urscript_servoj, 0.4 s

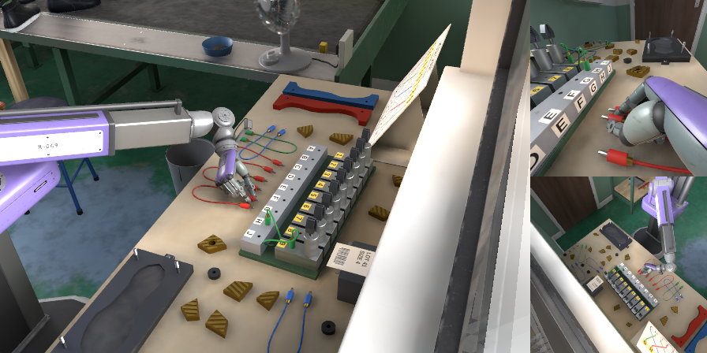R joints -50 77 186 -57 -94 163, 608 372 17, 70 -10 -71, -6 -99 8, 0, tips 19 43 121, 15 66 123, 7 34 82, -8 30 72, -17 31 63. Torso joints 589. Base. Camera 1142 -647 962, -34 71 -61, 92 40 -4
servoj([-0.8807, 1.3450, 0.186, -0.9918, -1.6415, 2.8466])
rq_move(255)
set_thumb([0.019, 0.043, 0.121])
set_index([0.015, 0.066, 0.123])
set_middle([0.007, 0.034, 0.082])
set_ring([-0.008, 0.030, 0.072])
set_little([-0.017, 0.031, 0.063])
set_torso([0.589])
set_base([0.000, 0.000, 0.0000])

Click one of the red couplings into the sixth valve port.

servoj([-0.8812, 1.3596, 0.179, -1.0410, -1.6287, 2.7332])
rq_move(254)
set_thumb([0.016, 0.049, 0.120])
set_index([0.016, 0.059, 0.122])
set_middle([0.006, 0.033, 0.078])
set_ring([-0.008, 0.029, 0.066])
set_little([-0.016, 0.031, 0.059])
set_base([0.000, 0.000, 0.0001])
